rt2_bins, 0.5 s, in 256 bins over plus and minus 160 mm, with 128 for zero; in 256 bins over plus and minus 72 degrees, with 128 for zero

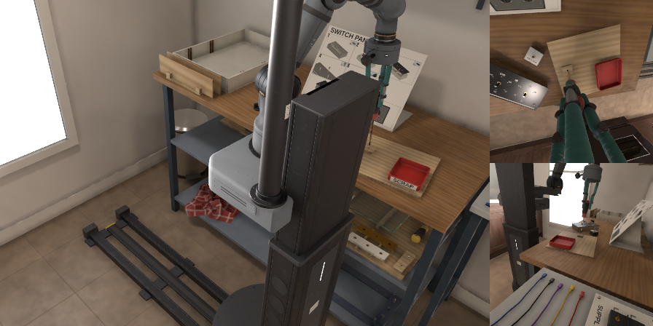R 17 -448 1060, -11 1 -99, -76 -64 8, 31. Base. Camera -543 791 1745, 54 -59 -60, -72 -70 5

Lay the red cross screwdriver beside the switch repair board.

0 128 128 119 128 128 128 253 128 128 128
